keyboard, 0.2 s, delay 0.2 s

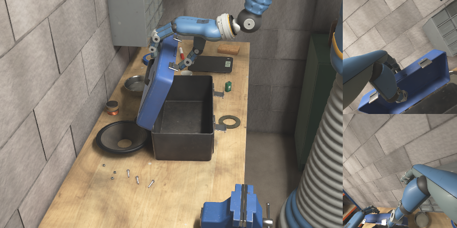R 29 432 1744, -23 48 -85, -97 -17 17, 154, tips 26 -17 196, 37 167 199, 7 168 200, -22 168 194. L -25 666 1370, -54 84 8, 82 55 -15, 81, tips 26 -22 198, 37 -127 200, 7 -129 199, -22 -129 194. Camera 994, -2 56 83, 100 3 0

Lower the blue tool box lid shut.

L> d32 f28 s1 q2 j4 index 0 -1 0
